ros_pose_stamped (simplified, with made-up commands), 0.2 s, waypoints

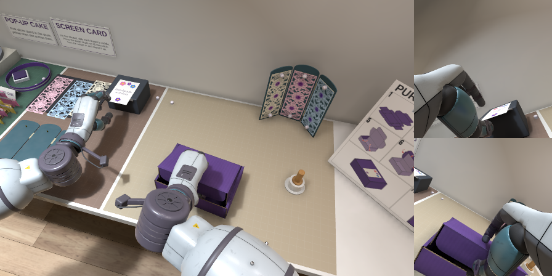R 610 -205 104, 37 -4 -93, 92 -11 37, 24, tips 22 28 153, 22 90 155, 9 55 85. L 783 133 102, 82 4 -57, -56 -20 -81, 19, tips 22 -31 153, 23 -85 154, 9 -54 93. Base. Camera 236 -320 745, 62 14 -77, 26 -97 3
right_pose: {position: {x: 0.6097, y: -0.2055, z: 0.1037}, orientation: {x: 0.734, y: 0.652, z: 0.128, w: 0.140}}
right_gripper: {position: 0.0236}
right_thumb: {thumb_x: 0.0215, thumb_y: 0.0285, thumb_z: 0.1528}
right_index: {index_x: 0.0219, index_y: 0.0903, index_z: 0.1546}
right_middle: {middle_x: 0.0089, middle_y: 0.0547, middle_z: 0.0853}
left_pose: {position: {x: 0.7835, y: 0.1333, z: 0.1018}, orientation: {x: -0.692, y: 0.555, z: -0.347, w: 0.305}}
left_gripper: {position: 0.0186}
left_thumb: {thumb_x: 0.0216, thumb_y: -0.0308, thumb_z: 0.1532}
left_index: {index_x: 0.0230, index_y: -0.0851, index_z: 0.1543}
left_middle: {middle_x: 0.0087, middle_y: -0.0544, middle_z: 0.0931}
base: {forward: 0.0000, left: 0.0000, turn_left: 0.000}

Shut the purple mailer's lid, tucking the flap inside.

right_pose: {position: {x: 0.6006, y: -0.2045, z: 0.0968}, orientation: {x: 0.740, y: 0.657, z: 0.096, w: 0.109}}
right_gripper: {position: 0.0077}
right_thumb: {thumb_x: 0.0214, thumb_y: 0.0321, thumb_z: 0.1522}
right_index: {index_x: 0.0224, index_y: 0.0845, index_z: 0.1536}
right_middle: {middle_x: 0.0089, middle_y: 0.0545, middle_z: 0.0856}
left_pose: {position: {x: 0.7838, y: 0.1334, z: 0.1015}, orientation: {x: -0.692, y: 0.555, z: -0.347, w: 0.305}}
left_thumb: {thumb_x: 0.0215, thumb_y: -0.0314, thumb_z: 0.1527}
left_index: {index_x: 0.0228, index_y: -0.0858, index_z: 0.1545}
left_middle: {middle_x: 0.0087, middle_y: -0.0544, middle_z: 0.0933}
